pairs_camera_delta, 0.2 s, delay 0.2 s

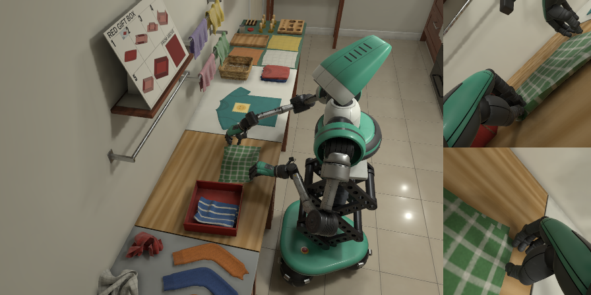R 72 -27 1903, 10 64 76, -96 -14 24, 28, tips 15 25 124, 21 69 125, 4 68 126, -12 69 122, -28 71 109. L 161 139 1707, -52 52 68, 76 64 9, 0, tips 14 -43 124, 22 -50 125, 3 -51 126, -13 -47 122, -28 -49 110. Base. Camera 1303, -6 -73 -68

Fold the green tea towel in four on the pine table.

R: position x=+0 y=+2 z=+3 rotation rx=-0.1 ry=-0.6 rz=-0.5 grip=-1 thumb thumb_x=+0 thumb_y=-1 thumb_z=+0 index index_x=+0 index_y=+1 index_z=+0 middle middle_x=+0 middle_y=+1 middle_z=+0 ring ring_x=+0 ring_y=+0 ring_z=+0 little little_x=+0 little_y=+0 little_z=+0 | L: rotation rx=+0.1 ry=+0.0 rz=+0.0 grip=+1 thumb thumb_x=+8 thumb_y=-41 thumb_z=-26 index index_x=-3 index_y=+25 index_z=-13 middle middle_x=+2 middle_y=+14 middle_z=-8 little little_x=+0 little_y=+0 little_z=+0 | base forward=+0 left=+0 turn_left=+0.0
